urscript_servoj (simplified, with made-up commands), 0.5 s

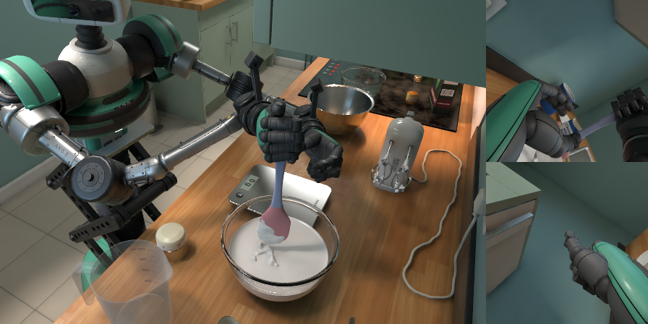R joints 78 6 -49 71 -49 -80 156, 732 -117 355, 97 1 23, -3 -98 18, 0, tips 54 100 78, 23 46 56, 5 45 53, -12 42 46, -29 41 44. L joints 71 23 -51 69 130 -25 24, 680 -39 221, -8 -99 12, -100 8 0, 34, tips 15 -22 124, 23 -71 125, 6 -71 125, -10 -40 66, -21 -39 59. Torso joints 228. Base. Camera 887 -544 632, -45 66 -61, 83 56 0
right: servoj([1.3575, 0.1126, -0.8634, 1.2431, -0.8554, -1.3908, 2.7144])
right: rq_move(255)
right: set_thumb([0.054, 0.100, 0.078])
right: set_index([0.023, 0.046, 0.056])
right: set_middle([0.005, 0.045, 0.053])
right: set_ring([-0.012, 0.042, 0.046])
right: set_little([-0.029, 0.041, 0.044])
left: servoj([1.2359, 0.4071, -0.8985, 1.2057, 2.2761, -0.4384, 0.4150])
left: rq_move(165)
left: set_thumb([0.015, -0.022, 0.124])
left: set_index([0.023, -0.071, 0.125])
left: set_middle([0.006, -0.071, 0.125])
left: set_ring([-0.010, -0.040, 0.066])
left: set_little([-0.021, -0.039, 0.059])
set_torso([0.228])
set_base([0.000, 0.000, 0.0000])

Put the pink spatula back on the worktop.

right: servoj([1.3547, 0.1160, -0.8623, 1.2485, -0.8538, -1.3904, 2.7121])
right: set_thumb([0.055, 0.100, 0.078])
right: set_index([0.024, 0.049, 0.056])
right: set_middle([0.005, 0.048, 0.053])
right: set_ring([-0.012, 0.045, 0.045])
right: set_little([-0.030, 0.042, 0.044])
left: servoj([1.2615, 0.4009, -0.9701, 1.2334, 2.2343, -0.3554, 0.4973])
left: set_index([0.023, -0.070, 0.125])
set_base([0.000, 0.000, -0.0002])
